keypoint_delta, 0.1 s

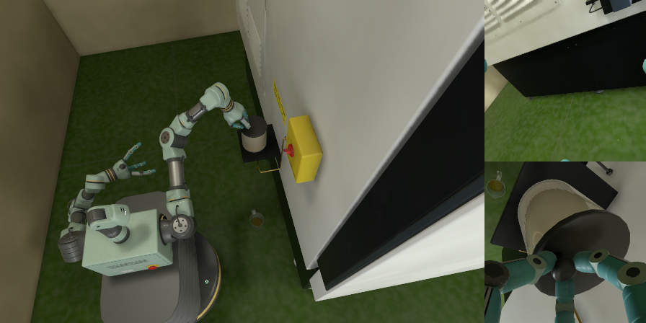R -51 1023 811, 41 91 8, 89 -42 18, 17, tips 0 -18 147, 15 9 147, -13 7 147. L -544 1151 717, 78 22 59, 61 -1 -79, 142, tips 0 82 147, 71 -41 147, -71 -41 147. Camera 1937, -5 86 51, 100 6 0

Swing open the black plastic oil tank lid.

R504493501507496501481510496t500510495i488493493m511494494 L500500500499500500499500500
